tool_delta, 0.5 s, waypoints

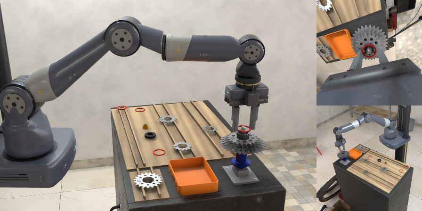R 240 459 1020, -1 100 1, 98 1 21, 42. Base. Camera 624, -1 36 93, 100 1 0

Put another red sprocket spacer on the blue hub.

R501500503500498500490 B500500500
